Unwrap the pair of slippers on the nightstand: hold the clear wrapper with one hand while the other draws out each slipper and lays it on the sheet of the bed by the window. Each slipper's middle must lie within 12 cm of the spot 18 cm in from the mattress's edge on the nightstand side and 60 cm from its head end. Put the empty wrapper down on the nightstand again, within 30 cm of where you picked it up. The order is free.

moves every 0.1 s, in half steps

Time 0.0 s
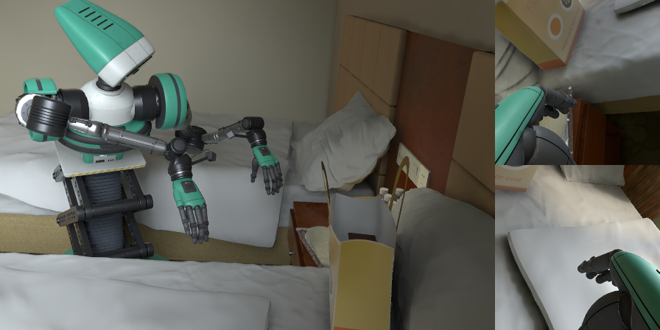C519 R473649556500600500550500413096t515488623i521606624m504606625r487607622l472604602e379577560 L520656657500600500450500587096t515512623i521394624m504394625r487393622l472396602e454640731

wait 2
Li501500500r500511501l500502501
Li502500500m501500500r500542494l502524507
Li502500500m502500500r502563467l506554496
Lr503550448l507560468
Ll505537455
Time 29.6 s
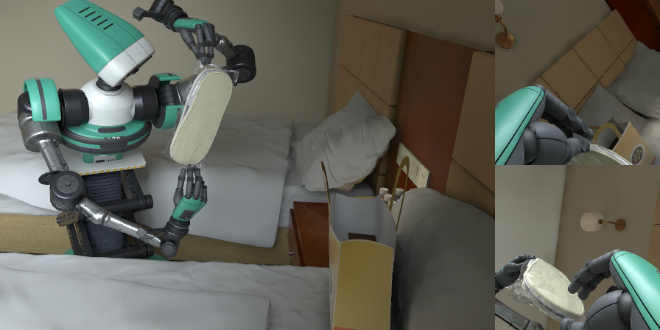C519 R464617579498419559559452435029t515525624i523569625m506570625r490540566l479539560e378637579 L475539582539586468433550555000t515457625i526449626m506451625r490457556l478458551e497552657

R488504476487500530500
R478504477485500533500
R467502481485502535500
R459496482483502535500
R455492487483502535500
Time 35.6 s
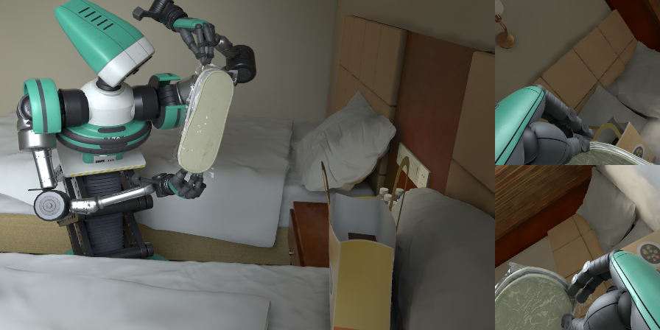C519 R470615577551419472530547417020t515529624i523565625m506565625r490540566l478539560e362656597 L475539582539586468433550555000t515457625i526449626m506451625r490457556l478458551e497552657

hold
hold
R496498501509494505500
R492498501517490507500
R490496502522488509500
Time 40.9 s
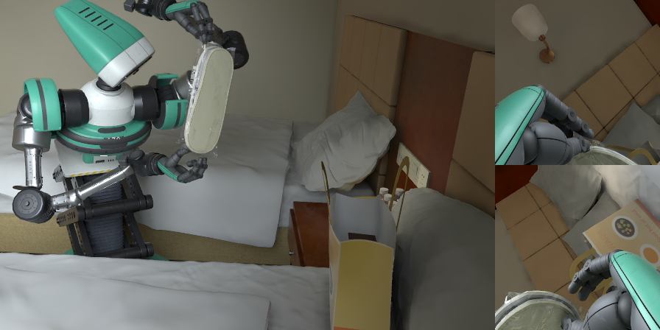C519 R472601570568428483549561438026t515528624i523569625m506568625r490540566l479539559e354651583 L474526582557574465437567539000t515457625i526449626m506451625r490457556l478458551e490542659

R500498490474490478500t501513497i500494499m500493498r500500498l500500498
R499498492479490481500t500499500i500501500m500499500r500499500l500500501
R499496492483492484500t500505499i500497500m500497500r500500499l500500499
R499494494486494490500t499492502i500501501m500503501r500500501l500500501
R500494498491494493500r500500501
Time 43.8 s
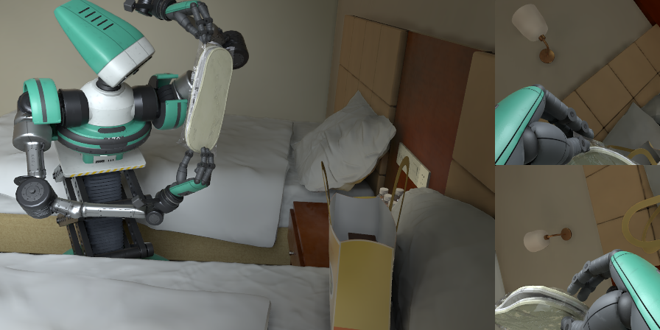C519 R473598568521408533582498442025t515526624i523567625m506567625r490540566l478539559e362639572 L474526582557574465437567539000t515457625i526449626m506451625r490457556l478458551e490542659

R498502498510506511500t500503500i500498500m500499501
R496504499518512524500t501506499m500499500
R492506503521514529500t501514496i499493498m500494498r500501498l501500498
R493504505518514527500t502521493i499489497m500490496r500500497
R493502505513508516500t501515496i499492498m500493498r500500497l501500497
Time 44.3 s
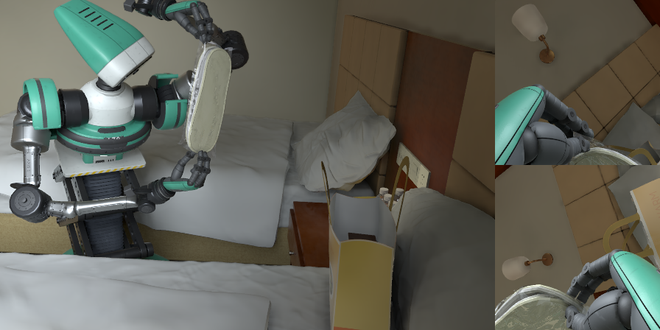C519 R473599568541411517573522436006t516540621i523560624m506561623r490540564l479539558e354647578 L474526582557574465437567539000t515457625i526449626m506451625r490457556l478458551e490542659

Rt501506498i500496499r500500497
R496498501t500502500i500498500m500498500r500500497l501500497
R498496502t500500501m500499500r500500497
R498496502t500498501i500499500r500500497l500500498
Rt500498501r500501498l500501498
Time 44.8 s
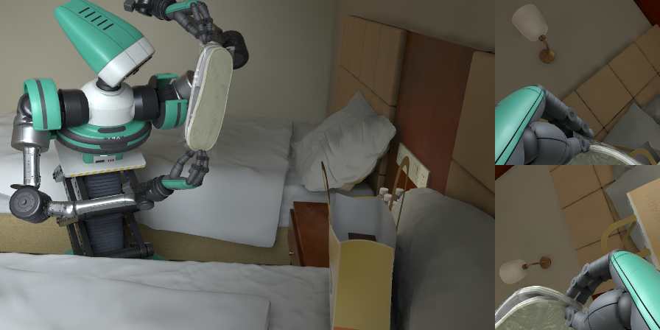C519 R472599568542411516573523436008t515538623i523560625m507561624r491540559l479539554e353649581 L474526582557574465437567539000t515457625i526449626m506451625r490457556l478458551e490542659

Rt500498501l500501499
Rt500498501m500500501r499501501l500501501
Rt500498501i500500501r499501502l500500502
Rr500500503l500500503
Rl500499502
Rt500501500i500499500r500500502l500499502
Rm500499500
Rr500500501
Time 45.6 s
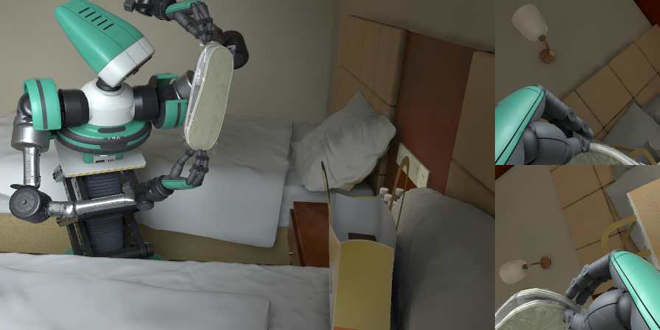C519 R472599568542411516573523436011t515535624i523560626m507561625r490541563l478539557e353649580 L474526582557574465437567539000t515457625i526449626m506451625r490457556l478458551e490542659

Rt500498500i500501500m500501500r500500502l501500501
Rt500495500i500503500m500503500l501500502
Rt500494500i500504500m500503500r500500502
Rr500500502
Rm500501500l500500501
hold
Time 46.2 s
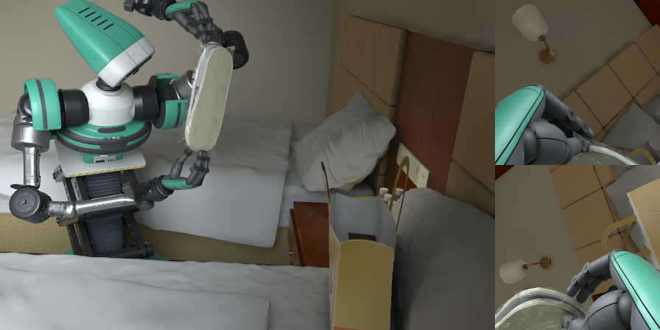C519 R472599568542411516573523436021t515529624i523565626m507564625r490541566l479539559e353649580 L474526582557574465437567539000t515457625i526449626m506451625r490457556l478458551e490542659

hold
hold
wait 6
R500496502
R500492502
R501488504
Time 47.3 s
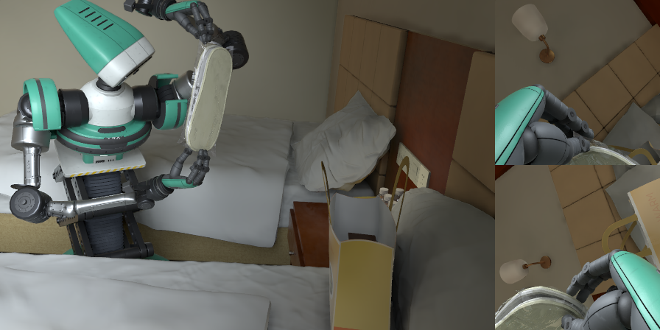C519 R472598569542411516573523436021t515529624i523565626m507565625r490541566l479539560e353649581 L474526582557574465437567539000t515457625i526449626m506451625r490457556l478458551e490542659

R499488504
R499488504
R501488504
R500490502
hold
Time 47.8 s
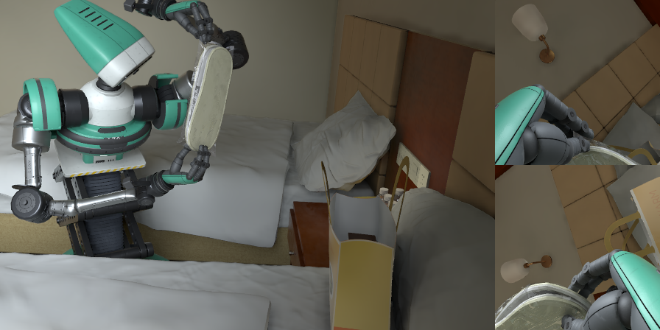C519 R472596569542411516573523436021t515529624i523565626m507565625r490541566l479539560e354650581 L474526582557574465437567539000t515457625i526449626m506451625r490457556l478458551e490542659

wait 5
Rt500504501i500495500m500496500
Rt500505500i500494500m500495500
Rt500506500i500493500m500495500
Rt500506500i500493500m500494500
Rt500506499i500492499m500494499
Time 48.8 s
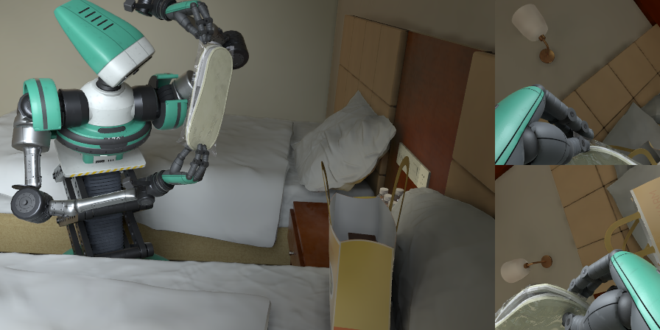C519 R472596569542411516573523436013t515532625i524559626m507561626r490541566l479539560e354650581 L474526582557574465437567539000t515457625i526449626m506451625r490457556l478458551e490542659

Rt500508499i500491499m500493499
Rt500504499i500491499m499493499
Ri499495499m499493499
Ri499497499m499492499
Rm500493499
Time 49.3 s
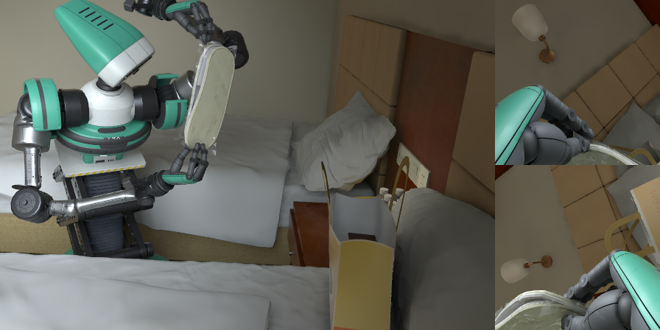C519 R472596569542411516573523436009t514528626i524552626m506554627r490541566l479539560e354650581 L474526582557574465437567539000t515457625i526449626m506451625r490457556l478458551e490542659

Rm500492498
Rt501513497i499494498m500496497r500500499l500500499
Rt501514497r500500497l500500498
Rl500500497
Rr500500497
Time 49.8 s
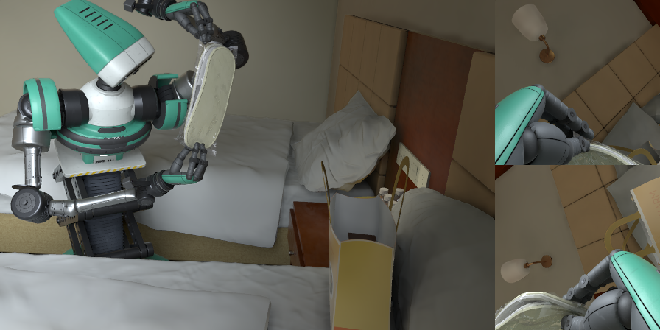C519 R472596569542411516573523436008t514528626i525550626m507553626r490541564l478539558e354650581 L474526582557574465437567539000t515457625i526449626m506451625r490457556l478458551e490542659

Rm499495498r500500497l501501498
hold
Rl500501499
Rl500500499
R500500502
R500502500
R500504500
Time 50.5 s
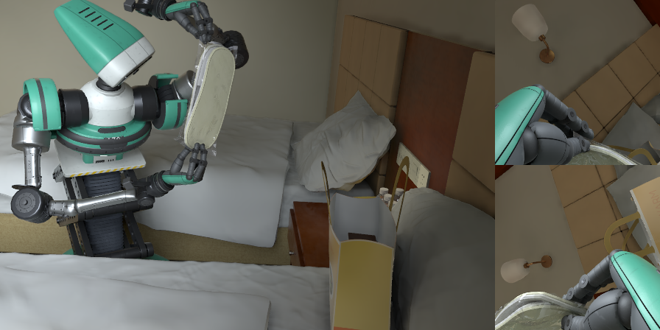C519 R472596569542411516573523436008t514528626i525550626m507553626r490541561l479540555e354650581 L474526582557574465437567539000t515457625i526449626m506451625r490457556l478458551e490542659

R500506500
R500506500
hold
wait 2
R498502500
R498506500
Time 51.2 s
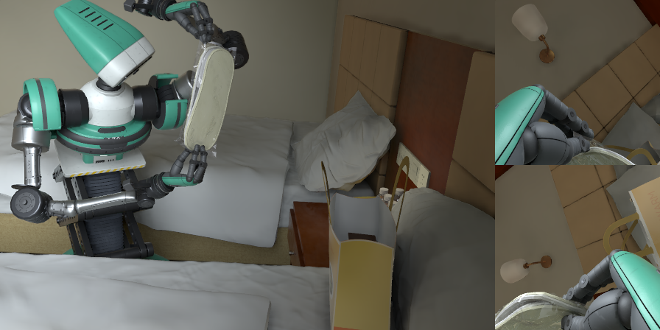C519 R472597569542411516573523436008t514528626i525550626m507553627r490541561l479540555e354649581 L474526582557574465437567539000t515457625i526449626m506451625r490457556l478458551e490542659

R500508500
R500508498
hold
hold
hold
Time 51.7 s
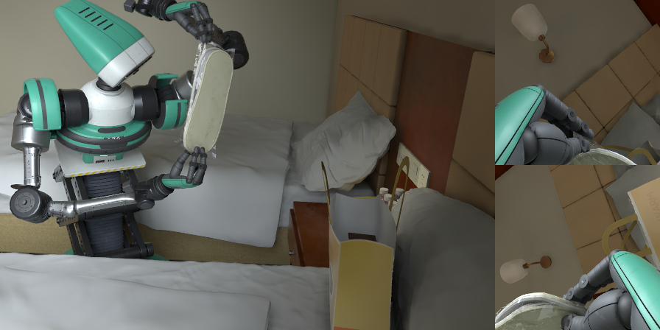C519 R472598569542411516573523436008t514528626i525550626m507553627r490541561l479540555e353649581 L474526581557574465437567539000t515457625i526449626m506452625r490457556l478458551e490542659

hold
hold
hold
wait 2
R500506500
R500510498
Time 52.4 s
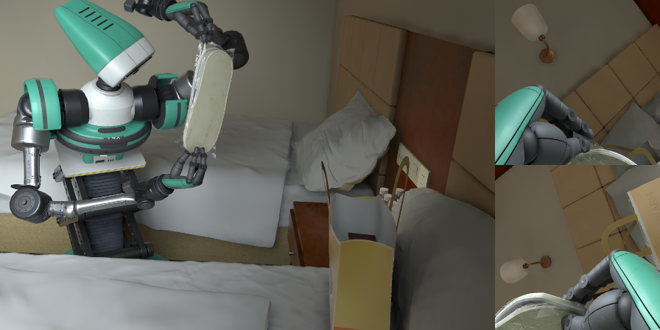C519 R472599569542410516573523436009t514528626i525550626m507553627r490541561l479540555e353649581 L474526581557574465437567539000t515457625i526449626m506452625r490457556l478458551e490542659

R500512498
R500512498
L498496502
hold
R498506498500500502500
hold
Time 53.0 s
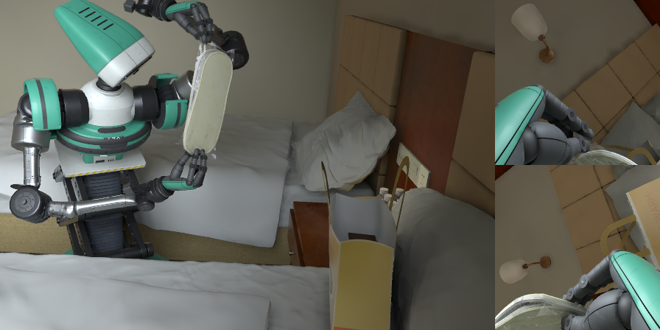C519 R472600569542410516573523436009t514528626i525550626m507553627r490541561l479540555e353649581 L474526581557574465437567539000t515457625i526449626m506452625r490457556l478458551e490542659

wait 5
R500506500
Rt501513498l500500501
R500508500t501512498i499496499m499496498r500500501
hold
R498508498m500495498r500500502l501500501
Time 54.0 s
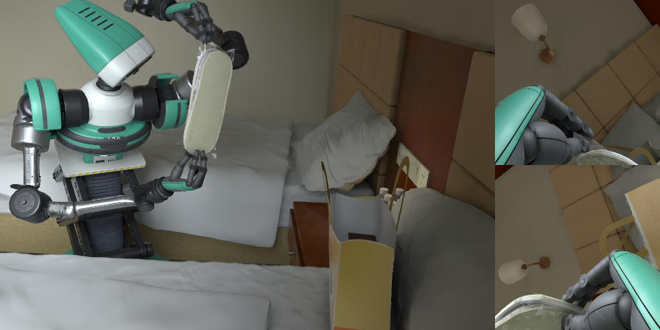C519 R472600569542411516573523436008t514528626i525550626m506553627r490541562l478540556e353649581 L474526582557574465437567539000t515457625i526449626m506452625r490457556l478458551e490542659

hold
Rl500500501
R500504500
Rr500500501
hold
Rl501499501
R500504500
R500508500
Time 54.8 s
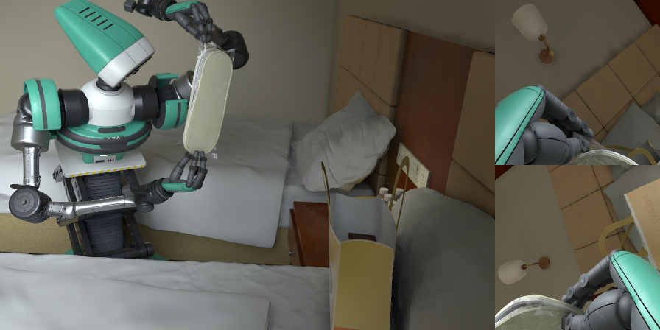C519 R472601568542411516573523436008t514529626i525550626m507553627r490541564l479539558e353649580 L474526582557574465437567539000t515457625i526449626m506452625r490457556l478458551e490542659

R498510498
R498508498
hold
R500504500
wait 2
R495500509
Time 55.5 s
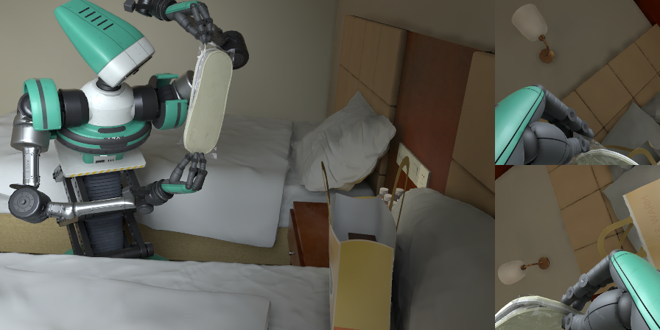C519 R472602568542411516573523436007t514529626i525550626m507553627r490541564l479539558e353649580 L474526582557574465437567539000t515457625i526449626m506452625r490457556l478458551e490542659

R489498518
R485498523
R486498525
R486498525
R487500520
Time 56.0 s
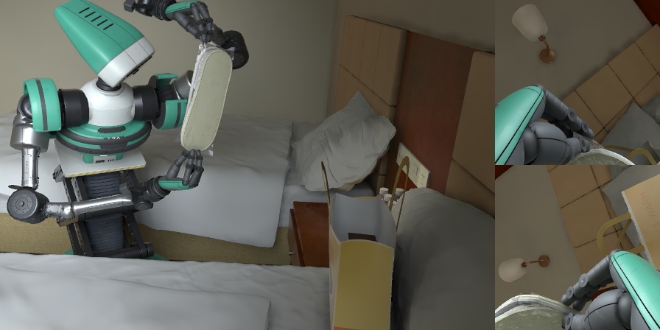C519 R469602574542411516573523436007t514530626i525550626m507553627r490541564l479539558e350652583 L474526582557574465437567539000t515457625i526449626m506452625r490457556l478458551e490542659

R492500511
hold
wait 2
Rt501509498i499499500m499498499
Rt501501498i500509501m500507499r500500501l500500501
Rt501492499i500519501m499518499r500500502
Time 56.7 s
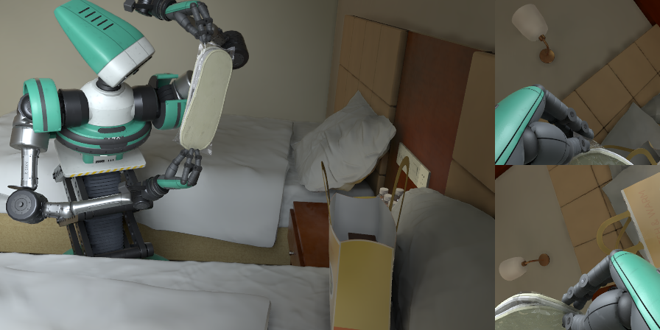C519 R468602575542411516573523436009t514531625i525553627m507557626r491540564l479539558e349652584 L474526582557574465437567539000t515457625i526449626m506452625r490457556l478458551e490542659

Rt501488499i499519500m499519499l500500502
Ri499517498m499514499l500500501
hold
hold
hold
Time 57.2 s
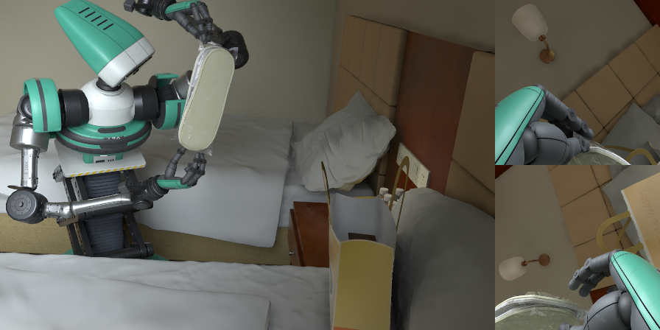C519 R468602575542411516573523436040t515519625i524574626m506574625r490541566l479539560e349652584 L474526582557574465437567539000t515457625i526449626m506452625r490457556l478458551e490542659

hold
hold
R498506500
R491516495498500500500
R482526489494500503500
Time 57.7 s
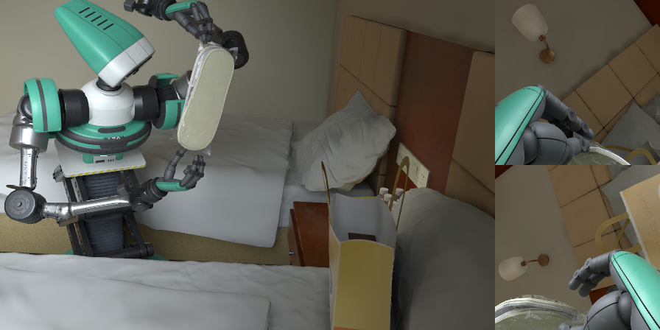C519 R467604574543411517573523436040t515519625i524574626m506574625r490541566l479539560e348652583 L474526582557574465437567539000t515457625i526449626m506452625r490457556l478458551e490542659

R475530482489498506500
R468528475483496509500
R463522469476496514500
R461518468470496517500
R460516466468494517500
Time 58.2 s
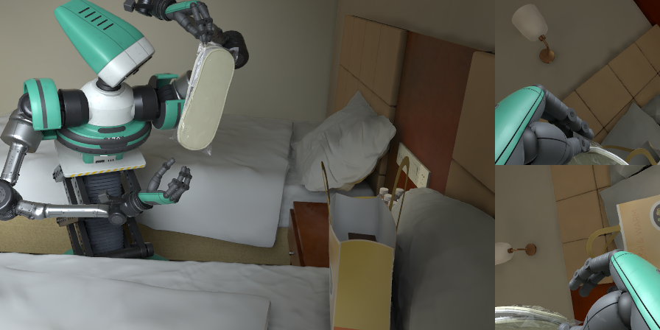C519 R458611568551422535573518434040t515519625i524574626m506574625r490541566l479539560e335643573 L474526582557574465437567539000t515457625i526449626m506452625r490457556l478458551e490542659

R460516464468494517500 L500506502500504500500
R460516464466494517500 L500520502502510502500
R460516466466494517500 L502528502502516502500
R462514465468494517500 L502530502502516502500
R469510468468494517500 L502532502502516502500
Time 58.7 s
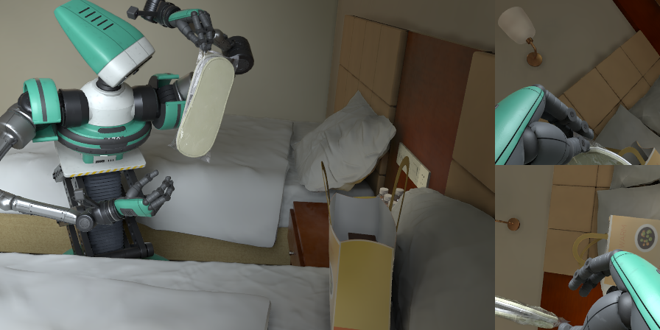C519 R448616559560444557574511433040t515519625i524574626m506574625r490541566l479539560e323627563 L475532582552575460441566546000t515457625i526449626m506451625r490457556l478458551e494546661

R475506471466494517500 L500536502502518502500
R484504476466492515500 L502540502502522502500
R493500481466492515500 L504546501503526504500e534538535
R498498484466492515500e505442477 L505550503503526504500
R500496484466492513500e506438477 L505552503505528503500
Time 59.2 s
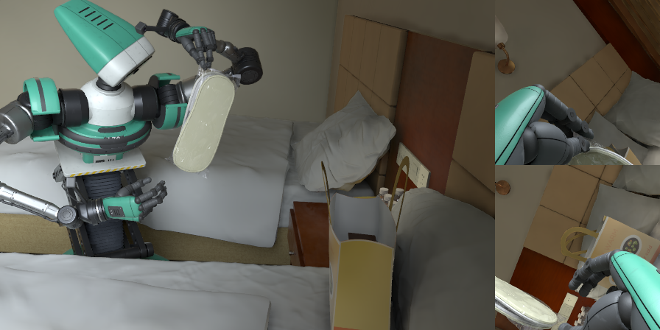C519 R445618554561473574577501437040t515519625i524574626m506574625r490541566l479539560e320612557 L475544582542577452450563559000t515457625i526450626m506451625r490457556l478458551e502555669

R500498484466492513500e509440480 L504554501505528503500
R500496484466494515500e510440484 L504554501502528502500
R500494484466494515500e512438486 L503554504502530502500
R500496486466492515500e514440488 L503554504505530503500
R500496486466492513500e519440489 L504554501505528503500
